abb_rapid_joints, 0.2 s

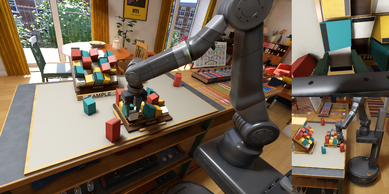R joints -54 38 86 0 56 53, 405 367 90, 0 0 -100, 2 -100 0, 43. Torso joints 488. Base. Camera -74 625 515, 71 -48 -51, -48 -87 14
MoveAbsJ [-54.1,38.2,85.8,0.1,55.8,53.2], vmax, fine, tool0;
g_MoveTo 43.3;
Set_torso [487.8];
Set_base [0.0,0.0,0.0];

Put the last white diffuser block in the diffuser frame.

MoveAbsJ [-54.0,39.5,86.5,0.1,53.6,53.1], vmax, fine, tool0;
g_MoveTo 32.9;
Set_base [0.0,-0.1,0.0];
